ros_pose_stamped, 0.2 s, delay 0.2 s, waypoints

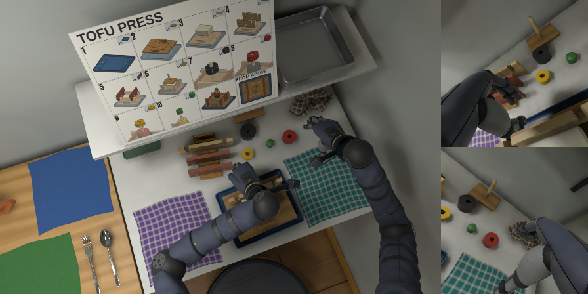R 551 -310 175, 0 0 -100, 100 0 0, 96, tips 15 -12 123, 21 106 124, 4 106 125, -13 107 122, -28 104 102. L 521 -74 119, 3 0 -100, -99 -10 -3, 27, tips 15 -26 124, 24 -68 125, 6 -67 125, -10 -40 66, -21 -39 59. Base. Camera 341 84 1180, 28 -11 -96, -33 -94 1
right_pose: {position: {x: 0.5506, y: -0.3105, z: 0.1752}, orientation: {x: -0.707, y: -0.707, z: 0.000, w: 0.000}}
right_gripper: {position: 0.0960}
right_thumb: {thumb_x: 0.0149, thumb_y: -0.0120, thumb_z: 0.1231}
right_index: {index_x: 0.0211, index_y: 0.1056, index_z: 0.1242}
right_middle: {middle_x: 0.0039, middle_y: 0.1063, middle_z: 0.1253}
right_ring: {ring_x: -0.0126, ring_y: 0.1067, ring_z: 0.1216}
right_little: {little_x: -0.0282, little_y: 0.1044, little_z: 0.1022}
left_pose: {position: {x: 0.5209, y: -0.0735, z: 0.1188}, orientation: {x: -0.743, y: 0.670, z: -0.012, w: 0.011}}
left_gripper: {position: 0.0267}
left_thumb: {thumb_x: 0.0151, thumb_y: -0.0258, thumb_z: 0.1242}
left_index: {index_x: 0.0237, index_y: -0.0676, index_z: 0.1253}
left_middle: {middle_x: 0.0064, middle_y: -0.0674, middle_z: 0.1255}
left_ring: {ring_x: -0.0098, ring_y: -0.0402, ring_z: 0.0660}
left_little: {little_x: -0.0211, little_y: -0.0391, little_z: 0.0594}
base: {forward: 0.0000, left: 0.0000, turn_left: 0.000}

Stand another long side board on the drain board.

right_pose: {position: {x: 0.5506, y: -0.3104, z: 0.1753}, orientation: {x: -0.707, y: -0.707, z: 0.000, w: 0.000}}
left_pose: {position: {x: 0.5754, y: -0.0464, z: 0.1168}, orientation: {x: -0.743, y: 0.669, z: -0.008, w: 0.008}}
left_thumb: {thumb_x: 0.0150, thumb_y: -0.0256, thumb_z: 0.1242}
left_index: {index_x: 0.0239, index_y: -0.0677, index_z: 0.1254}
left_middle: {middle_x: 0.0064, middle_y: -0.0676, middle_z: 0.1255}
left_ring: {ring_x: -0.0099, ring_y: -0.0404, ring_z: 0.0653}
left_little: {little_x: -0.0211, little_y: -0.0393, little_z: 0.0598}
base: {forward: -0.0008, left: 0.0000, turn_left: 0.000}
